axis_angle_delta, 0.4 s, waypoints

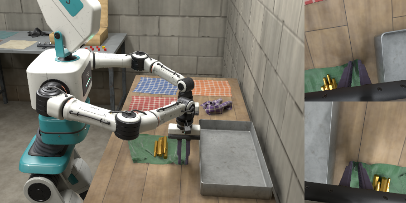R 553 -132 13, 0 0 -100, -100 9 0, 19. L 572 91 13, 0 0 -100, 100 -10 0, 19. Base. Camera 432 -1441 876, -1 91 -41, 100 1 0

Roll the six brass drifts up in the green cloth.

right position: 0.0 0.0 -0.1; rotation: 0.49 0.73 -0.47 0.1; gripper: 1.3
left position: 0.0 0.0 -0.1; rotation: -0.88 0.14 0.45 0.4; gripper: 1.3
base: 0.0 0.0 0.0
